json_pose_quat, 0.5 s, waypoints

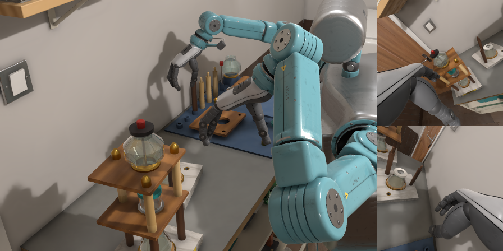R 562 -337 232, 1 2 -100, 87 49 2, 36, tips 15 22 124, 24 73 126, 6 72 125. L 341 269 401, 0 0 -100, -100 0 0, 96, tips 15 12 123, 21 -106 124, 4 -106 125. Base. Camera 280 1045 878, 17 -85 -50, -98 -17 -6
{"right": {"position": [0.562, -0.337, 0.232], "rotation": [0.000, 0.506, 0.863, 0.012], "gripper": 0.036, "thumb": [0.015, 0.022, 0.124], "index": [0.024, 0.073, 0.126], "middle": [0.006, 0.072, 0.125]}, "left": {"position": [0.341, 0.269, 0.401], "rotation": [0.002, 0.708, -0.707, 0.000], "gripper": 0.096, "thumb": [0.015, 0.012, 0.123], "index": [0.021, -0.106, 0.124], "middle": [0.004, -0.106, 0.125]}, "base": [0.000, 0.000, 0.000]}

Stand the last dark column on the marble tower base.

{"right": {"position": [0.569, -0.535, 0.220], "rotation": [-0.001, 0.508, 0.862, 0.005], "thumb": [0.015, 0.022, 0.125]}}
